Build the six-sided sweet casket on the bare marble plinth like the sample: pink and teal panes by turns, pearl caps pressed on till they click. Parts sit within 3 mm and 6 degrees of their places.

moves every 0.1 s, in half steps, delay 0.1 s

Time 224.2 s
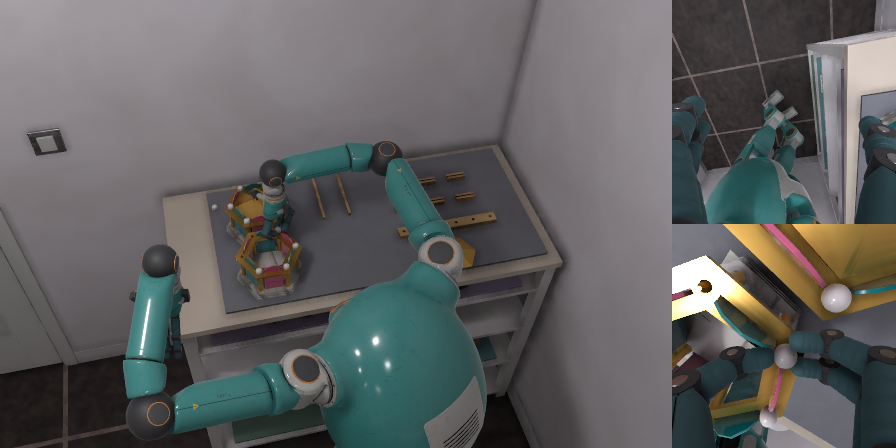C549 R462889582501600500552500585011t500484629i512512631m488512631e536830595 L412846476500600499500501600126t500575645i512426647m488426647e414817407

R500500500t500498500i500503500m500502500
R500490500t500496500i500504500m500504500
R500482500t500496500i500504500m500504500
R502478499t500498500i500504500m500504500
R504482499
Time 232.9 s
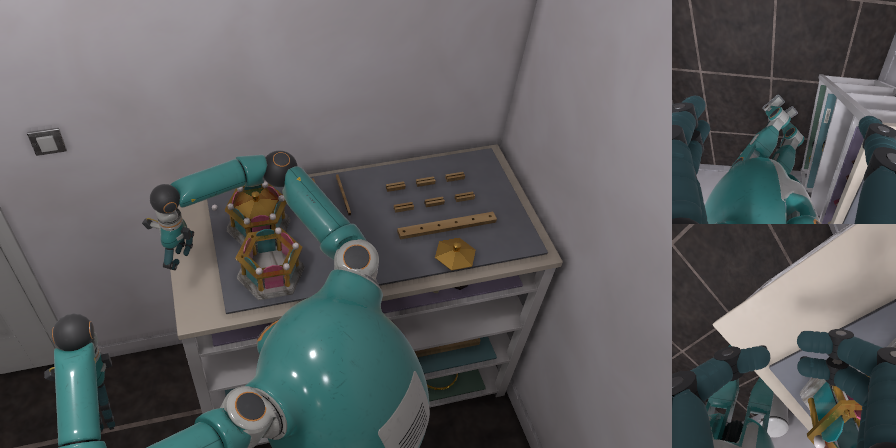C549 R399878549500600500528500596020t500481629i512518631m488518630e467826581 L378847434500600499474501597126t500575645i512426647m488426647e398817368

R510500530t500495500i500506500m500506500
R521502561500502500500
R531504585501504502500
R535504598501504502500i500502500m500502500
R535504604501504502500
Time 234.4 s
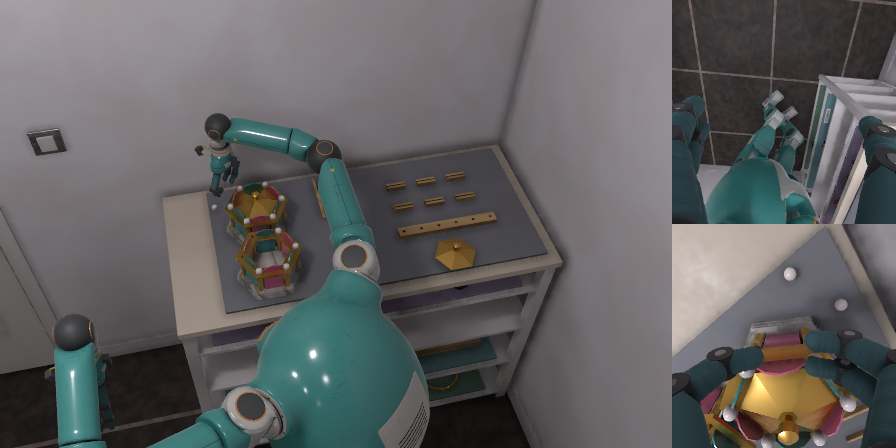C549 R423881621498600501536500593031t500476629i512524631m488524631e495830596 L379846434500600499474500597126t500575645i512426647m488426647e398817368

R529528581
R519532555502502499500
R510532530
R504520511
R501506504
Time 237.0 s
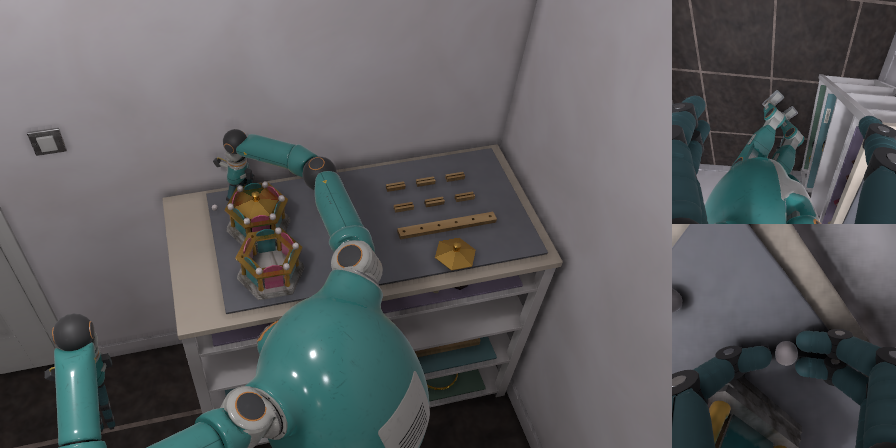C549 R428914639497600500540501592017t500482630i512516631m488516631e492847597 L379846434500600499474501597126t500575645i512426647m488426647e398817368

Rt500500499i500499499
Rt500502498i500497498m500497499
hold
Rt500502499
Rt500502500i500498500m500498500
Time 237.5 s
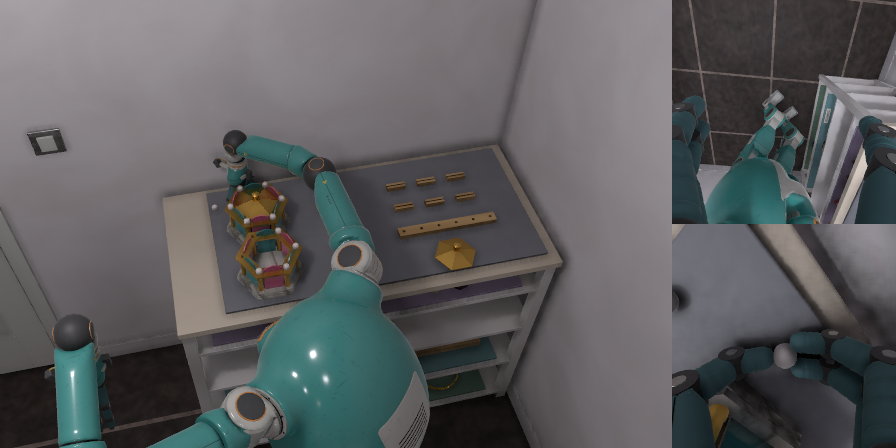C549 R429915639497600501540501592011t500484628i512512630m488512630e492847597 L379846434500600499474501597126t500575645i512426647m488426647e398817368

hold
Rm500498500
R500496500
R500470500
R500438500501500502500m500499500
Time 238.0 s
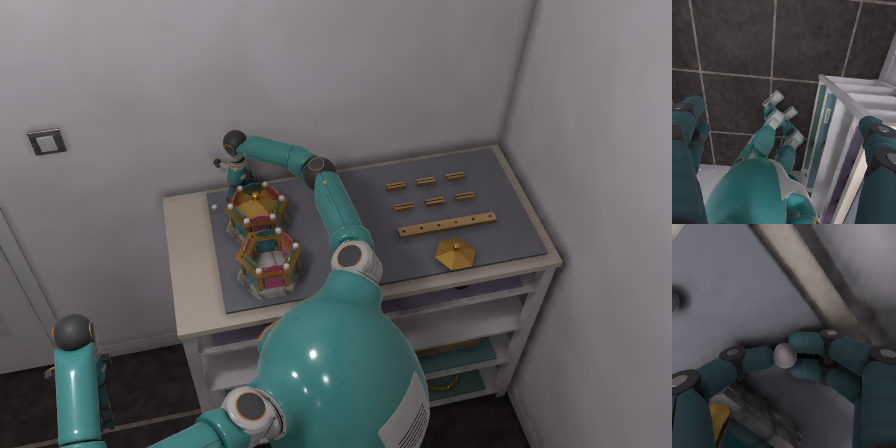C549 R429914639497600501540501592010t500485629i512512630m488511630e492847597 L379846434500600499474501597126t500575645i512426647m488426647e398817368

R500412500t500501500i500499500
R502400499e501448496
R501400491499496498500
R504410482499490498500
R509436470500480500500
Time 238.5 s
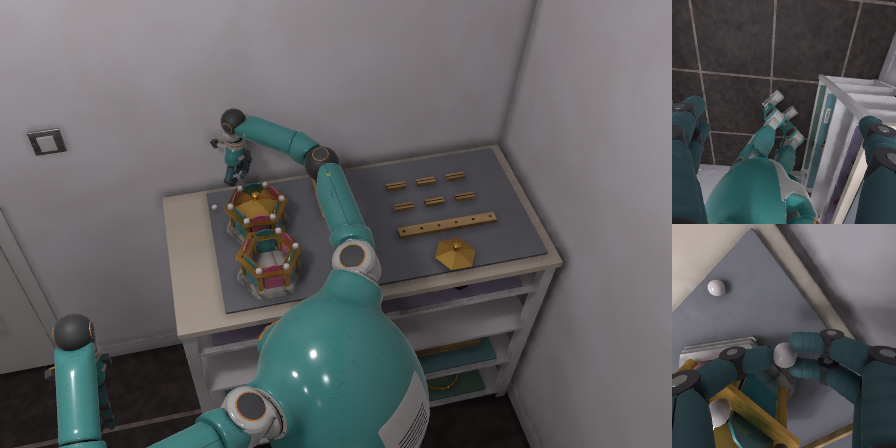C549 R429891638496600501539500592010t500484629i512512630m488511630e494836597 L379846434500600499474500597126t500575645i512426647m488426647e398817368

R512454460500472500500t500501500m500500501
R515468451500466500500
R513478445498462501500
R515482444498462501500m500499499
R515484444500464500500
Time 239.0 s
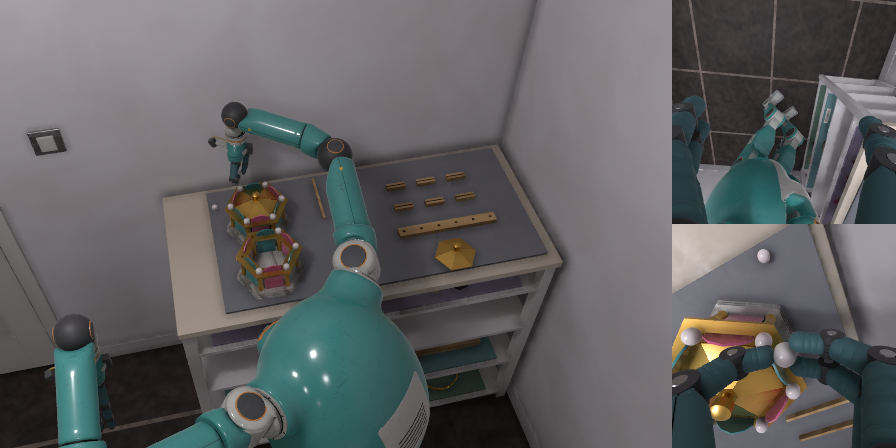C549 R432879626496600500513500599010t500484630i512512630m488512631e503830598 L379846434500600499474501597126t500575645i512426647m488426647e398817368

R514484442500464500500
R514484442497462499500
R514486442497462499500
R515488444500464500500
R515494444500464500500
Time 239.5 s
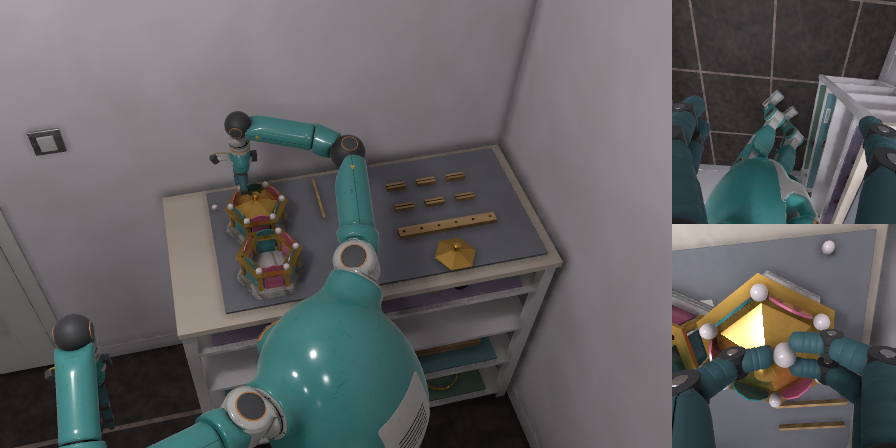C549 R436875611497600499477500597010t500484630i512512630m488511631e511827598 L379846434500600499474501597126t500575645i512426647m488426647e398817368

R515498444498464501500
R515504444498464501500
R515510444500462500500
R514512442500462500500
R516514442498464501500
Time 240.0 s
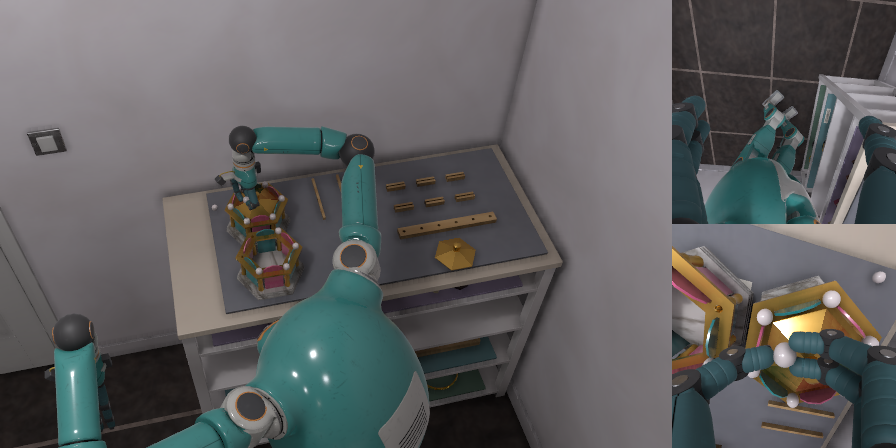C549 R441875596497600499445499584010t500484630i512512630m488511631e517826598 L379846434500600499474501597126t500575645i512426647m488426647e398817368

R515514444497464499500
R514514447500464500500e508494497
R512516454500468500500
R511518463500474500500
R506526475498484501500
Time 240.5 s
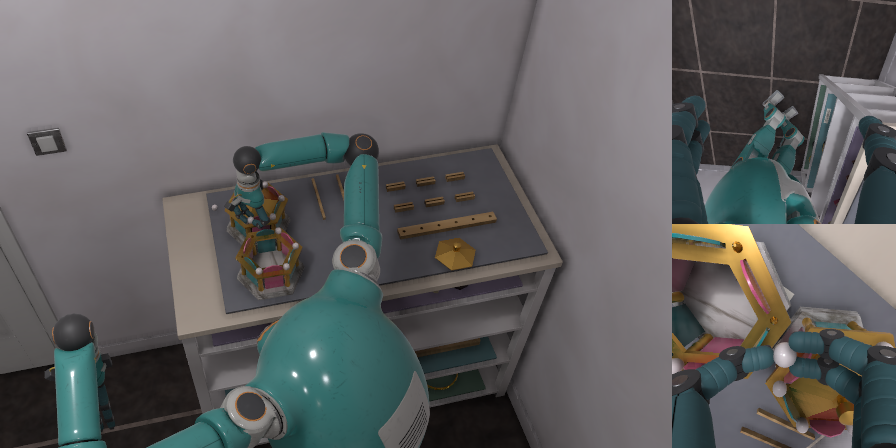C549 R445879581497600498420499561010t500484630i512512630m488511631e519826598 L379847434500600499474501597126t500575645i512426647m488426647e398817368

R504534486
R501524496
R500508500500500500500
hold
hold
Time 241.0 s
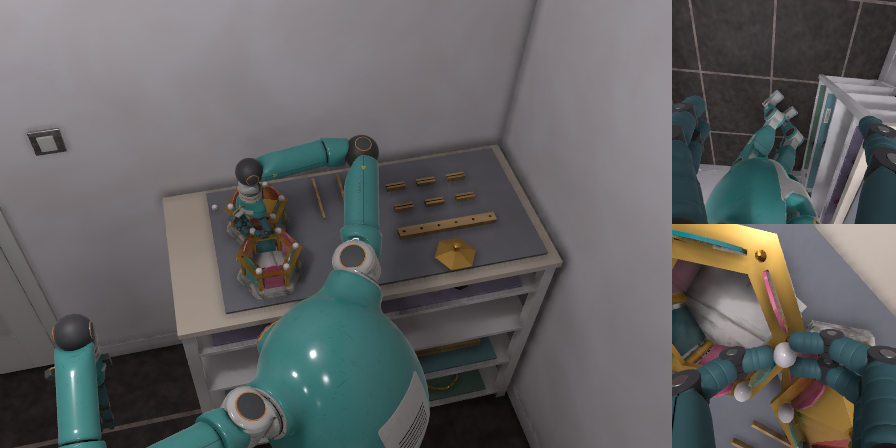C549 R445885577497600497416499554010t500484630i512512630m488511631e520828598 L379846434500600499474501597126t500575645i512426647m488426647e398817368

R497508503501500497500
R496516506503500495500
R495518504
R496514501
R498512501
R500510500
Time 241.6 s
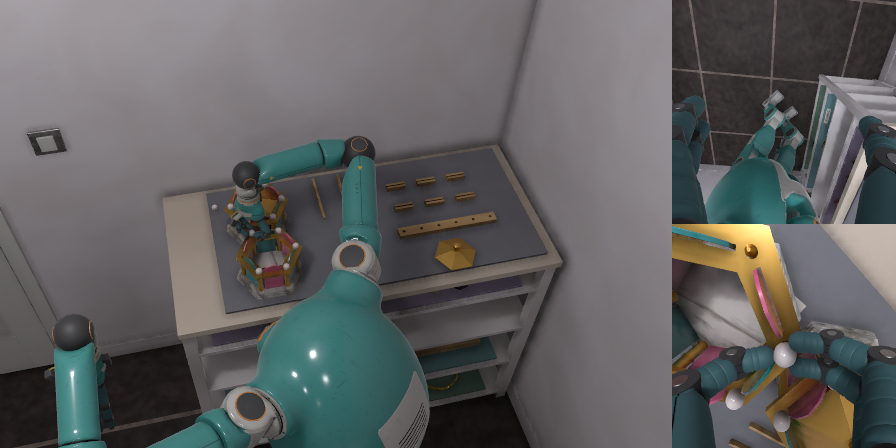C549 R445888578500600498416501555010t500484630i512512630m488511631e517829598 L378846434500600499474501597126t500575645i512426647m488426647e398817368

R500506500
hold
hold
R500502500i500500501
Rt500500499i500500501
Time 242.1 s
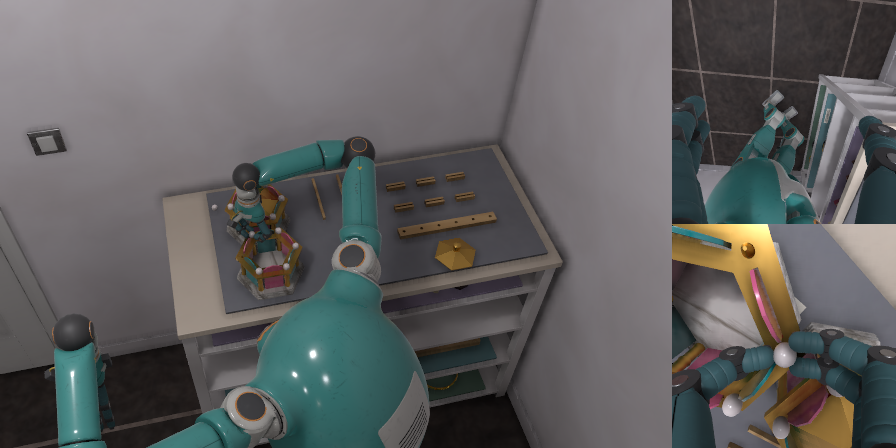C549 R444890578500600498416501555010t500484630i512512630m488511631e517829598 L379846434500600499474501597126t500575645i512426647m488426647e398817368

R500502500t500499500i500501500m500501500
R500500500t500497500i500502499m500502500
R500492500t500496500i500504499m500504500
R500482500t500496500i500504500m500505500
R503478501502502499500t500499500i500504500m500505500
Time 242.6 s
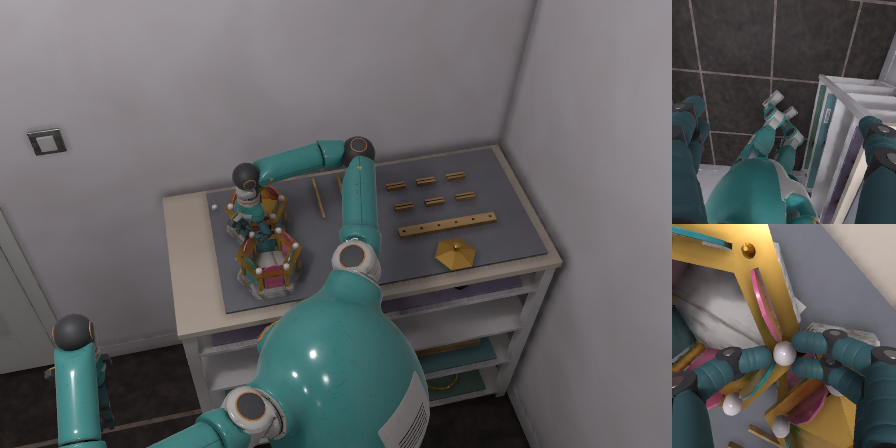C549 R444889578500600498416501554016t500481630i512515630m488514631e517829598 L379846434500600499474501597126t500575645i512426647m488426647e398817368

R503480501504502499500
hold
R500496500
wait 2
Rt500506500i500496500m500496500
Rt500507500i500495500m500495500
